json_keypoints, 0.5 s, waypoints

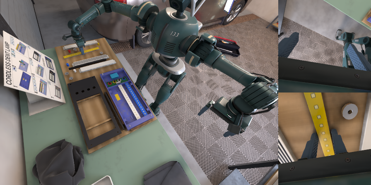R 427 -507 853, 0 0 -100, -18 -98 0, 31. L 352 479 1101, 0 0 -100, 0 -100 0, 110. Base. Camera 748 365 1564, -47 -34 -82, -71 69 12
{"right": {"points": [427.2, -506.8, 972.6, 431.3, -481.7, 852.6, 422.2, -531.9, 852.7]}, "left": {"points": [351.4, 479.4, 1220.8, 351.7, 414.4, 1100.8, 351.7, 544.4, 1100.8]}, "base": [0.0, 0.0, 0.000]}

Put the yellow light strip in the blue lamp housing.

{"right": {"points": [427.4, -505.8, 980.7, 428.8, -495.8, 860.7, 425.2, -515.7, 860.7]}, "left": {"points": [351.3, 479.6, 1220.9, 351.7, 414.6, 1100.9, 351.6, 544.6, 1100.9]}}
